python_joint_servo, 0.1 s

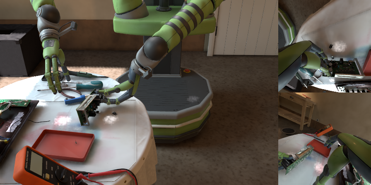R joints 57 58 61 96 -110 23 55, 763 -349 122, 24 22 -95, 97 4 25, 118, tips 15 -28 141, 23 110 144, 6 110 144. L joints -5 81 31 57 -18 42 133, 738 -223 62, 19 -94 -28, 29 -22 93, 27, tips 16 -20 147, 24 -58 145, 7 -65 143. Torso joints 276. Camera 1600 -34 604, -85 -6 -52, -6 100 -2
right.servo_j([0.994, 1.008, 1.062, 1.674, -1.912, 0.398, 0.963])
right.gripper.move(0.118)
right.move_thumb(0.015, -0.028, 0.141)
right.move_index(0.023, 0.110, 0.144)
right.move_middle(0.006, 0.110, 0.144)
left.servo_j([-0.080, 1.416, 0.539, 1.003, -0.320, 0.740, 2.313])
left.gripper.move(0.027)
left.move_thumb(0.016, -0.020, 0.147)
left.move_index(0.024, -0.058, 0.145)
left.move_middle(0.007, -0.065, 0.143)
torso.move(0.276)

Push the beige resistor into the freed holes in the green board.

right.move_index(0.023, 0.111, 0.144)
right.move_middle(0.006, 0.111, 0.144)
left.servo_j([-0.012, 1.438, 0.606, 1.028, -0.280, 0.709, 2.252])
left.gripper.move(0.012)
left.move_thumb(0.019, -0.045, 0.146)
left.move_index(0.020, -0.038, 0.136)
left.move_middle(0.007, -0.060, 0.141)
